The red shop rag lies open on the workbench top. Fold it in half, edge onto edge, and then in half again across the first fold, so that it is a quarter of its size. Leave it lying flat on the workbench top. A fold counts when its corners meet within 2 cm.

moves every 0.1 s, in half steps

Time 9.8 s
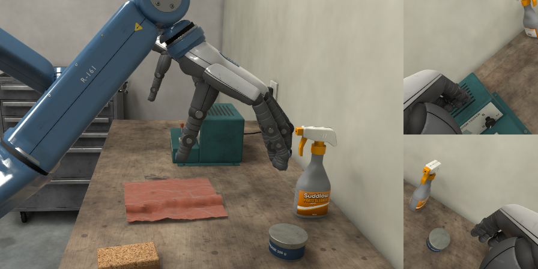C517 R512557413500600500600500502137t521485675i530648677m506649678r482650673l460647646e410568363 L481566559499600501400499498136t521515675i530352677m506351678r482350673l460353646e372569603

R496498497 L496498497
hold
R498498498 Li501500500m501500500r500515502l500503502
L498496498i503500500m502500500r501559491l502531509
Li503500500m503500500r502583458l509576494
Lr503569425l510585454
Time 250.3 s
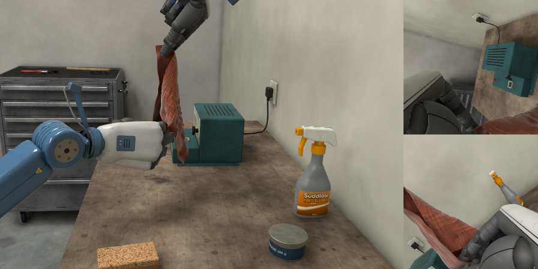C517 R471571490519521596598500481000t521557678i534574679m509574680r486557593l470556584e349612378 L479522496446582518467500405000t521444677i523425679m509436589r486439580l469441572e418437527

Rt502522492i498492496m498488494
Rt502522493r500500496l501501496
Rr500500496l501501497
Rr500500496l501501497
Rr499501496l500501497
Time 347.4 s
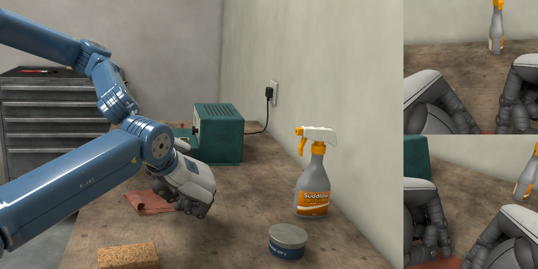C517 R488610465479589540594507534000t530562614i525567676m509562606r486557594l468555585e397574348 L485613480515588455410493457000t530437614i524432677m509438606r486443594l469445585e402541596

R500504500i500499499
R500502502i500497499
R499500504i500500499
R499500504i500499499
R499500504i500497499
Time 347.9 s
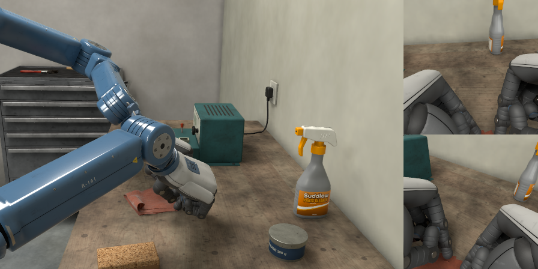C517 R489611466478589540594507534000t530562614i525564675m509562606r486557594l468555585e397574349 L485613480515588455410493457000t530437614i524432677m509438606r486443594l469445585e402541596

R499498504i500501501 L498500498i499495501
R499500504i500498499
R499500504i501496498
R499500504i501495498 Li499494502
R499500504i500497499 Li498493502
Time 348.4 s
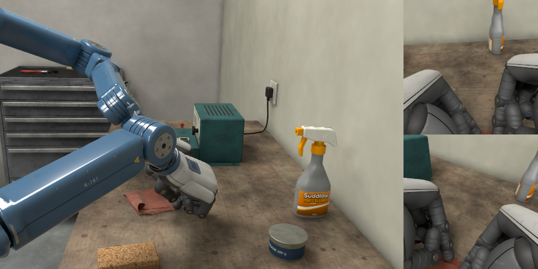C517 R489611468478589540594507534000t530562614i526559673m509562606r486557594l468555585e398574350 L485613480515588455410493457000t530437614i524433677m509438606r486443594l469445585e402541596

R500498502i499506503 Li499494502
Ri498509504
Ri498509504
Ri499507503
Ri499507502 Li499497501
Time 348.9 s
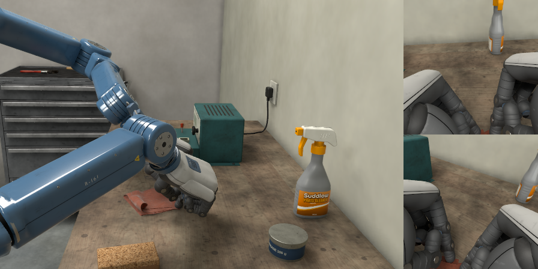C517 R489611468479589540594507534000t530562614i525564676m509562606r486557594l468555585e398574351 L485612480515588455410493457000t530437614i524430677m509438606r486443594l469445585e402541596

Ri499507502
R498504500i499503501
R498502502i499504502 Li499497501
R499502504 Li499498501
R499502506
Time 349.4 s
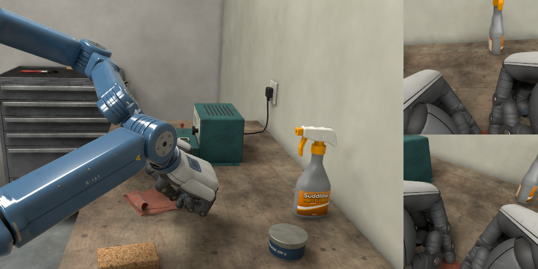C517 R489611469479589540594507534000t530562614i525565676m509562606r486557594l468555585e399574351 L485612480515588455410493457000t530437614i524431677m509438606r486443594l469445585e402541596

R499502506i499505502
R497502506i499506502 L499500496i499496501
R497502506i499508502
R499502504i499508502 Li499495501
R499502504 L498500498i499494502
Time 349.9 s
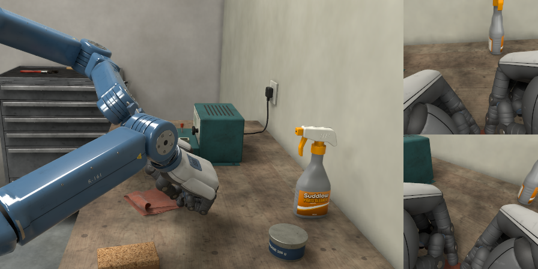C517 R490611470479589540594507534000t530562614i525566676m509562606r486557594l468555585e399574353 L485612479515588455410493457000t530437614i524429677m509438606r486443594l469445585e402541596

Ri498509502 Li499494502
Ri498509503 Li500501500
Ri498510503 Li500503499
R498498498
R498496498 Li500500499
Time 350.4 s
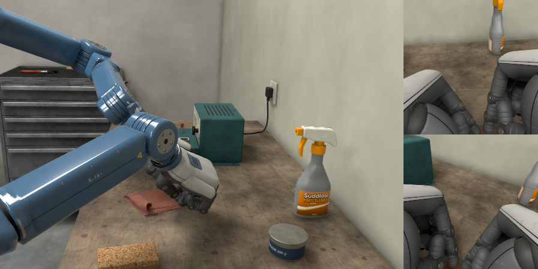C517 R490610471479589540594507534000t530562614i524572678m509562606r486557594l468555585e399574353 L485612480515588455410493457000t530437614i524430677m509438606r486443594l469445585e402541596

R498490498i499506501 Li500501499
R496486487 Li500499500
R492482475i500498499 Li501505499
R490484470i500498499 Li500499501
R491490477 Li500502499
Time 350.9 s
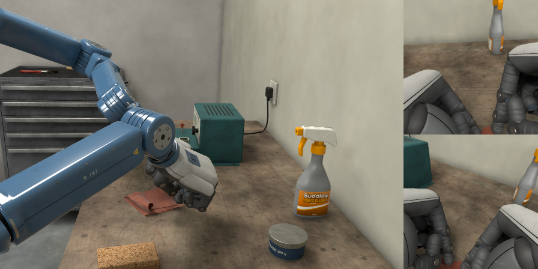C517 R489607466479589540594507534000t530562614i525566676m509562606r486557594l468555585e399573350 L485613479515588455410493457000t530437614i525432677m509438606r486443594l469445585e402541596

R494498485 Li501506498
Ri500502501 L498500500i500504499
Li500501500
L498500498i499496501
L498500498
Li499496501
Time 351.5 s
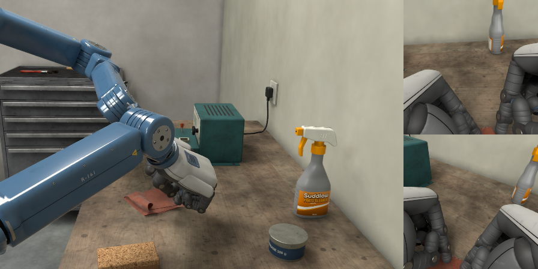C517 R488607465479589540594507534000t530562614i525567677m509562606r486557594l468555585e398573348 L485613480515588455410493457000t530438614i525435676m509438606r486443594l469445585e402542596

L498500498
R494498497 L498498498
R488498496 L498494498
R477500495 L499488496i499495502
R465502491502500500500 L497480493
R463504491 L496480485500502500500i500498501
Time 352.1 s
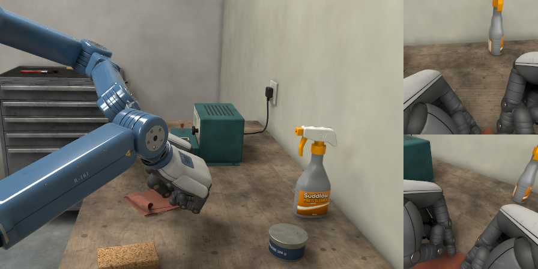C517 R484607465479589540594507534000t530562614i525567677m509562606r486557594l468555585e395574346 L485611479515588455410493457000t530437614i524431677m509438606r486443594l469445585e403541596

R469504492 L497484477
R479504495 L497492475
R489504494 L499494482
R494502497 L498496488
hold
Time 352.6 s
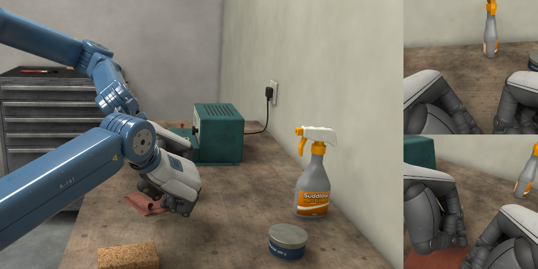C517 R480608464479589541594507534000t530562614i525567677m509562606r486557594l468555585e392575344 L485609475514588455409493458000t530437614i525433677m509438606r486443594l469445585e405541593

hold
hold
R496500497
R496502497
hold
R498502498
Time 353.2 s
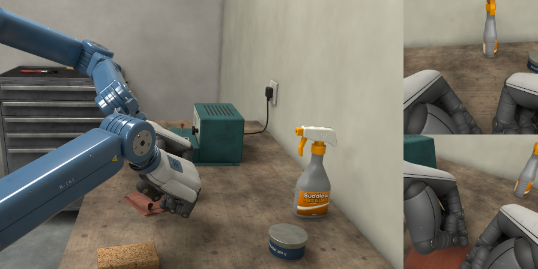C517 R480609464478589541594507534000t530562614i525567677m509562606r486557594l468555585e392576344 L485609475514588455409493458000t530437614i525433677m509438606r486443594l469445585e405541593

hold
hold
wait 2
R498500498
hold
R498502498
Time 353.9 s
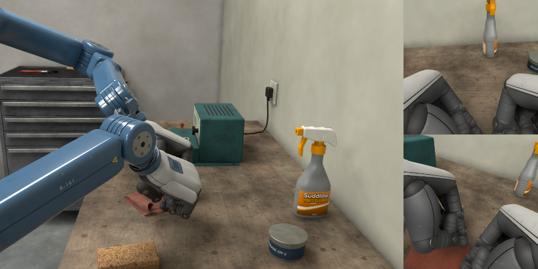C517 R480609464478589541594507534000t530562614i525567677m509562606r486557594l468555585e392576344 L485609475514588455409493458000t530437614i525433677m509438606r486443594l469445585e405541593

hold
R496502499
hold
R498502498
hold
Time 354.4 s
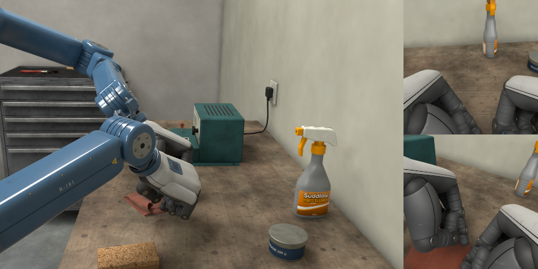C517 R480610464478589541594507534000t530562614i525567677m509562606r486557594l468555585e392576344 L485609475514588455409493458000t530437614i525433677m509438606r486443594l469445585e405541593

R498502498
Ri499502500
R498498498
Ri499503501
hold
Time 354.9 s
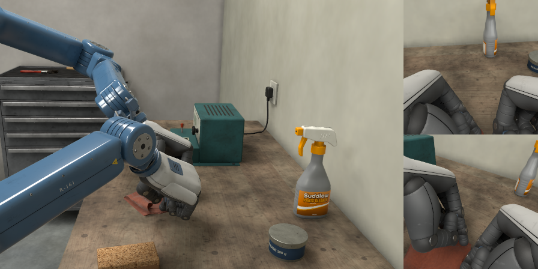C517 R480610464478589541594507534000t530562614i525566676m509562606r486557594l468555585e392576344 L485609475514588455409493458000t530437614i525433677m509438606r486443594l469445585e405541593

hold
Ri499503501
Ri499503501
hold
hold
R496502497
hold
hold
R498502500
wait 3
L495502495
L493508491
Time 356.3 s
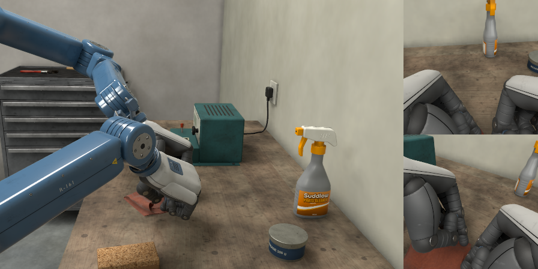C517 R480610464479589541594507534000t530562614i524568677m509562606r486557594l468555585e392576344 L485609475514588455409493458000t530437614i525433677m509438606r486443594l469445585e405542593

L493510491
L495508493
L495504495
hold
hold
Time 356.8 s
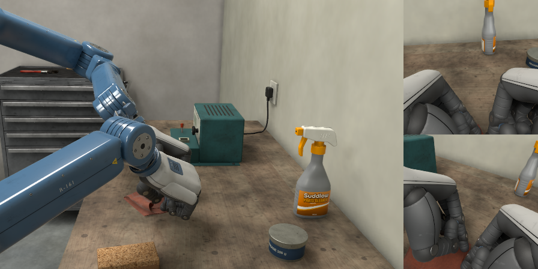C517 R480610464479589541594507534000t530562614i524568677m509562606r486557594l468555585e392576344 L484611473514588455409493458000t530437614i525433677m509438606r486443594l469445585e405543592

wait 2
L498500498
hold
L498502498
hold
L498502498
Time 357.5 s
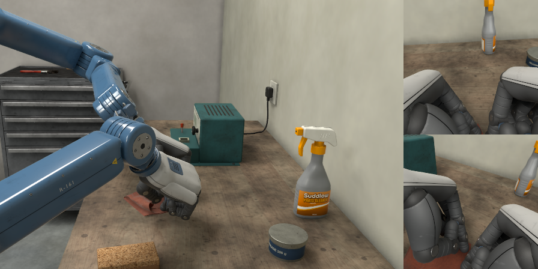C517 R480610464479589541594507534000t530562614i524568677m509562606r486557594l468555585e392576344 L484612473514588455409493458000t530437614i525433677m509438606r486443594l469445585e405543592

hold
L498502498
hold
L498502498
Ri499503501 L498502500i499498501
L498504498
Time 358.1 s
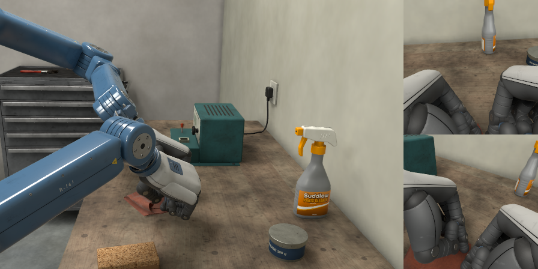C517 R480610464479589541594507534000t530562614i524568677m509562606r486557594l468555585e392576344 L484612473515588455409493458000t530437614i525433676m509438606r486443594l469445585e404544592

R498498498 L498498498i499497501
hold
hold
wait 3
Ri500501500
hold
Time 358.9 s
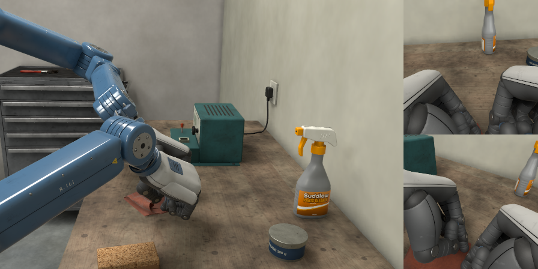C517 R480610464478589541594507534000t530562614i524569677m509562606r486557594l468555585e392576344 L484612473514588455409493458000t530437614i524432677m509438606r486443594l469445585e404544592

hold
Ri500499500
Ri500498500 L498498500i499498501
Ri500499500 L500498500
L502498502
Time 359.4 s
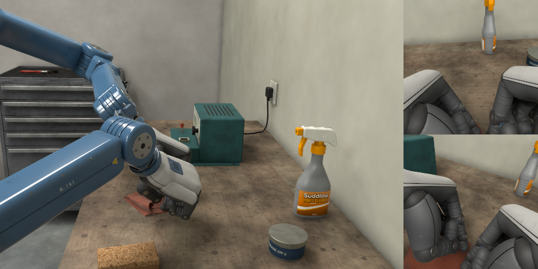C517 R480610464478589541594507534000t530562614i524568677m509562606r486557594l468555585e392576344 L484612474514588455409493458000t530437614i524432677m509438606r486443594l469445585e404544592

L504498503
L504498503
Ri500501500 L504498503
L504498503
L504498503
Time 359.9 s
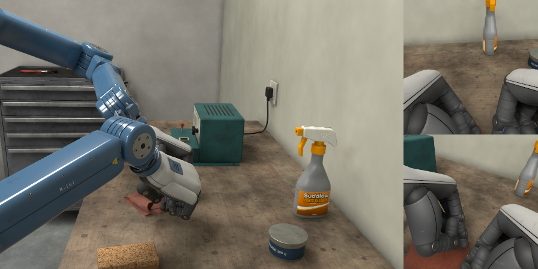C517 R480610464478589541594507534000t530562614i525566676m509562606r486557594l468555585e392576344 L485612475514588455409493458000t530437614i524432677m509438606r486443594l469445585e404543592

L502500502
Ri499502501 L502500502
L502500502
Li499497501
Ri500502501
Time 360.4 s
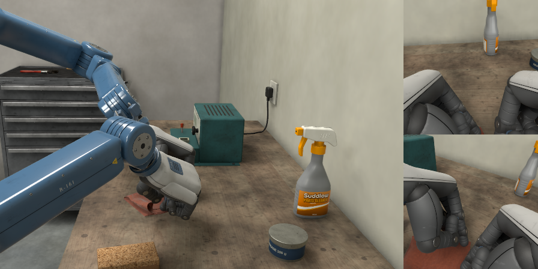C517 R480610464478589541594507534000t530562614i525567677m509562606r486557594l468555585e392576344 L486612475514588455409493458000t530437614i524432677m509438606r486443594l469445585e404543592

hold
hold
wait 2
L498488498
Ri499502501 L498478500
L496474516i499500500
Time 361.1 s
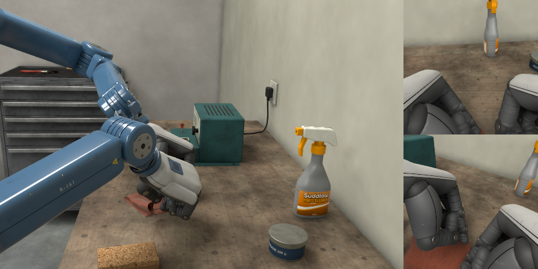C517 R480610464478589541594507534000t530562614i525567677m509562606r486557594l468555585e392576344 L486610476515588455409493458000t530437614i524430678m509438606r486443594l469445585e404543593

L492480531i500502499
L491488531
L493494521
R498500498 Li500501500
Li500502500
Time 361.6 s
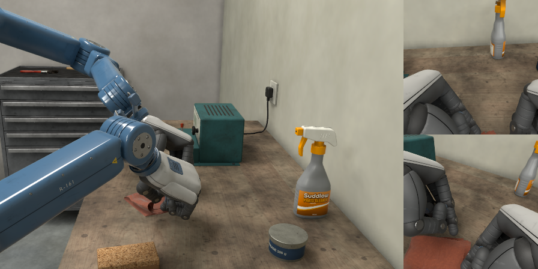C517 R480610464478589541594507534000t530562614i524568677m509562606r486557594l468555585e392576344 L485607482515588455409493458000t530437614i524432677m509438606r486443594l469445585e401541598

Li500501500
hold
L496498497i500499500
R498496498 L493500491
R498492498 L488504482e512500486
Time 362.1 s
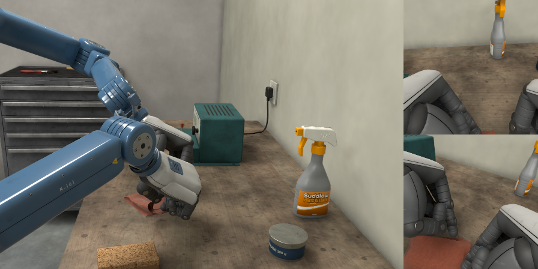C517 R480610464478589541594507534000t530562614i524568677m509562606r486557594l468555585e392576344 L485608481514588455409493458000t530438614i525434676m509438606r486443594l469445585e401541598

R498490498 L487504480502500500500e512502486
Ri500499500 L490502482
R496494499 L493500489
R496496499
L496498497
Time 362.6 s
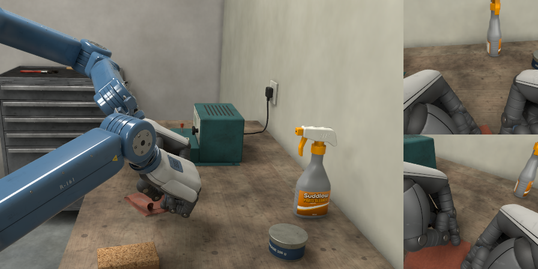C517 R480609464478589541594507534000t530562614i524568677m509562606r486557594l468555585e392576344 L483609478514588455409493458000t530438614i525435676m509438606r486443594l469445585e402541596

hold
hold
hold
L498504498
L499510496
L499512494
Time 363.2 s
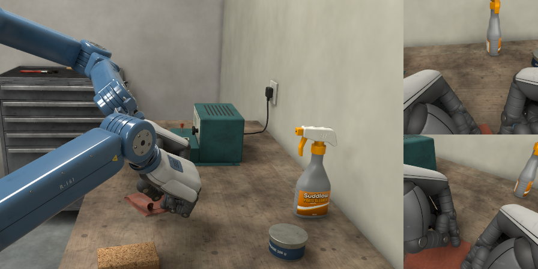C517 R480609464478589541594507534000t530562614i524568677m509562606r486557594l468555585e392576344 L483610478514588455409493458000t530438614i525435676m509438606r486443594l469445585e402542595

L499508494498498500500
hold
L498500498500500500500
hold
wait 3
L498500498
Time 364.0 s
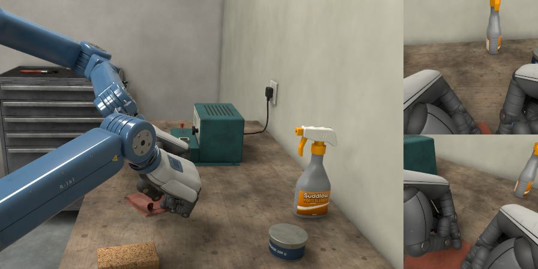C517 R480609464478589541594507534000t530562614i524568677m509562606r486557594l468555585e392576344 L483611477514588455410493458000t530438614i525435676m509438606r486443594l469445585e402543595

hold
L498502498
hold
L496502497
L496502497
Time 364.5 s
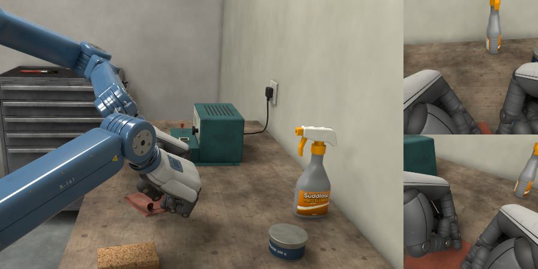C517 R480609464478589541594507534000t530562614i524568677m509562606r486557594l468555585e392576344 L483612477514588455410493458000t530438614i525435676m509438606r486443594l469445585e402544595

hold
L498502500
L498498498i499497501
Li499496501
hold
Li499495501
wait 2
Li499494502
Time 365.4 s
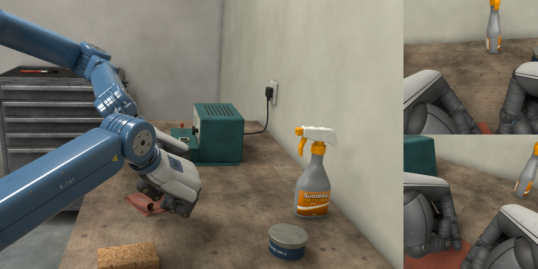C517 R480609464478589541594507534000t530562614i524568677m509562606r486557594l468555585e392576344 L483612477514588455410493458000t530438614i525434676m509438606r486443594l469445585e402544595

L498500500
L498502500i499493502
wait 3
L498500498
Li498493502
hold
hold
R498496500 Li499493502
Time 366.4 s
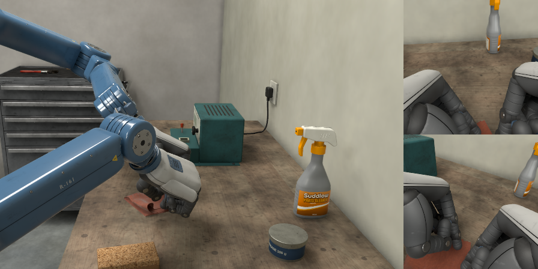C517 R480609464478589541594507534000t530562614i524568677m509562606r486557594l468555585e392576344 L483612477514588455410493458000t530437614i524432677m509438606r486443594l469445585e402544595

R497494504
R495492509
R490494513
R484500514
R480506511
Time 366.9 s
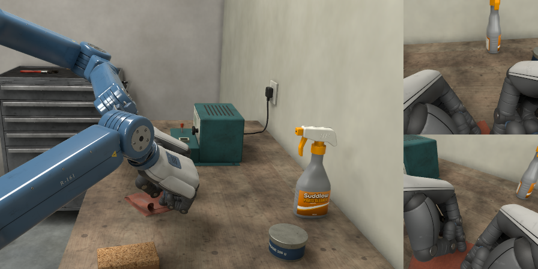C517 R478608466479589541594507534000t530562614i524568677m509562606r486557594l468555585e393576345 L483612477514588455410493458000t530437614i524432677m509438606r486443594l469445585e402544595

R476506501
R475502490
R474498482
R474498482500500500500
R476498482
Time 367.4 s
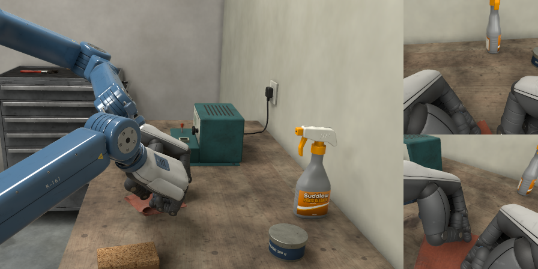C517 R472609464479589541594507534000t530562614i524568677m509562606r486557594l468555585e389577342 L483612477514588455410493458000t530437614i524432677m509438606r486443594l469445585e402544595

R480498487
R484498488 Li498494501
R485500490
R489500492
R493500495 Li498492502
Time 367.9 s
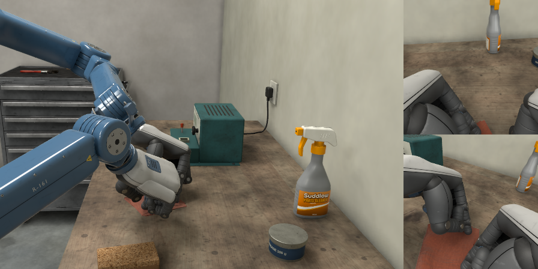C517 R468609462479589541594507534000t530562614i524568677m509562606r486557594l468555585e386577338 L483612477514588455410493458000t530437614i525433677m509438606r486443594l469445585e402544595

R494498497 Li498491502
Li498491502
Li498490502
hold
Li498489502
R498490498 L498496500
R500480498 L498486502i498489502
